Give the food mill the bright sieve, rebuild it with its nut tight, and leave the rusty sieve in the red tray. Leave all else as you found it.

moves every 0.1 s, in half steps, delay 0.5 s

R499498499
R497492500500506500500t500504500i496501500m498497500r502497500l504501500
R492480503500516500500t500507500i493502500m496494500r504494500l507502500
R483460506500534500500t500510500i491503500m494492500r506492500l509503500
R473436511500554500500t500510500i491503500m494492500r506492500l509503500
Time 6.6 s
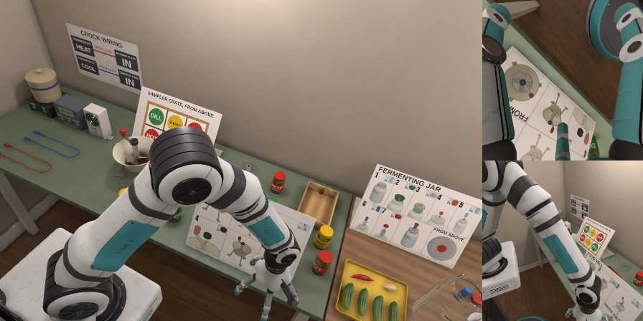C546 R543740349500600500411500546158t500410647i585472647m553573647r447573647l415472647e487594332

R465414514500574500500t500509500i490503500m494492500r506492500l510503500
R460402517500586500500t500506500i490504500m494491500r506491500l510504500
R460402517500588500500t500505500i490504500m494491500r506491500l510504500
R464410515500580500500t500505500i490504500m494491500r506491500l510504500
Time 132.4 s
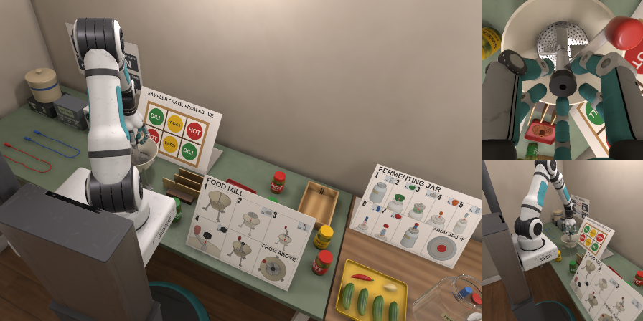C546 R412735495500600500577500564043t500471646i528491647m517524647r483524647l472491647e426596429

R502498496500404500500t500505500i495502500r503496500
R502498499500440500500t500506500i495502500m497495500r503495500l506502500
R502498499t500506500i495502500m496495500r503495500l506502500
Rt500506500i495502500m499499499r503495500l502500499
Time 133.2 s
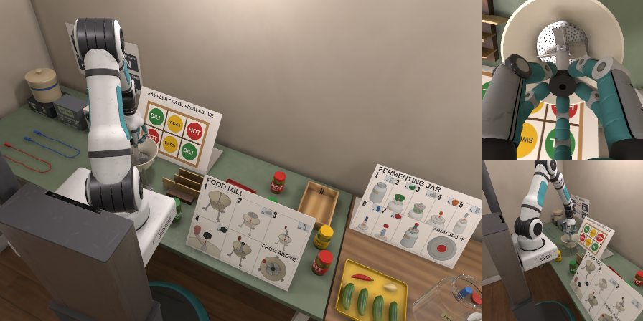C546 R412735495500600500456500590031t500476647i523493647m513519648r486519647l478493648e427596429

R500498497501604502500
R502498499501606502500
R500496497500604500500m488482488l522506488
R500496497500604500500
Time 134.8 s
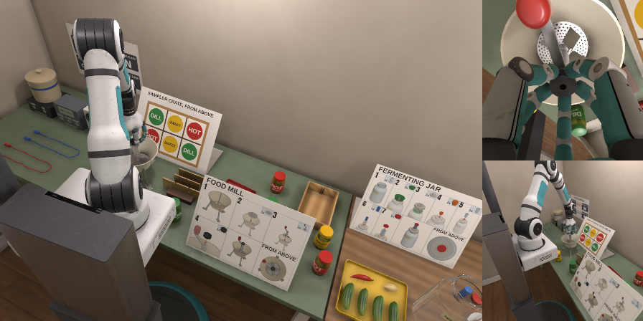C546 R412735495500600500586500450026t500479647i520491647m514516647r490519646l480495647e426596429

Ri489520490m476494489l526486488
Rt500511495i489513493m483493492r503481491l521493491
Rt500504498i496505498m494498498r501494498l507498498
Rt500499500i500499500m500501500r501501500l500501500
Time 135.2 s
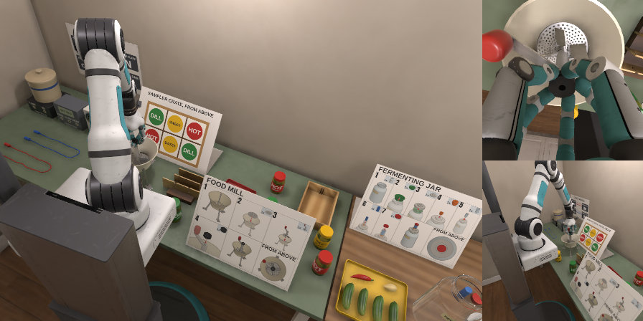C546 R412735495500600500547500411026t500479646i517488646m517511646r494521646l478502646e427596429

Rr500501500l499501500
Rt500499500i501500500m499501500
Ri501501499m499501499r499500499l499499499
R502498496500500500500t500497499i503500499m500503499r498501499l497498499
Rt500494499i508501499m502509499r493504499l493494499
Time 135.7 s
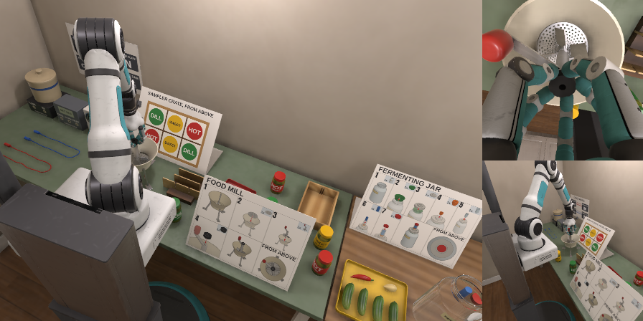C546 R412735495500600500547500412028t500478647i518488646m519511647r492521646l478501647e427596429

R500496497t500491500i511501501m504513500r490505500l492491500
R502486499t500489501i513500501m503514501r489507501l491491501
R502470499t500489501i512499501m503512501r490507501l490492501
R502444496t500489500i512498501m504511501r492508501l490494501
R502420496t500490499i511498500m504509500r493508500l490495500
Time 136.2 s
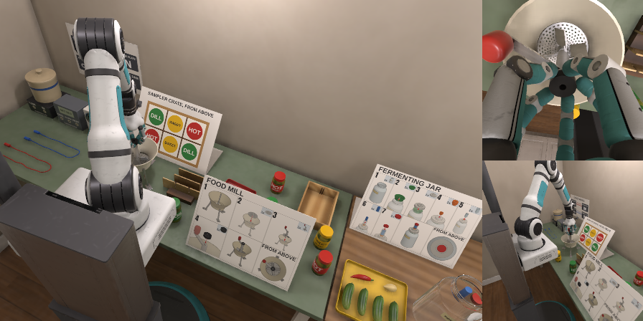C546 R412735495500600500546500411032t500476647i520487646m520513646r492523646l476501646e427596429

R505398496
R510386497t500497500
R535390495
R563406493
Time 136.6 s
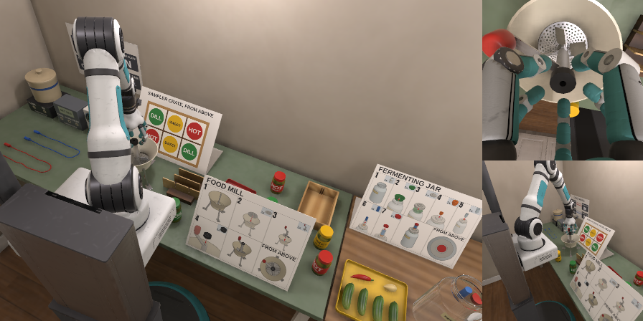C546 R412732496500600500546500411055t500464647i533488646m522528647r480529646l466491647e427594428

R593438492
R612470493
R612490493
R599498493
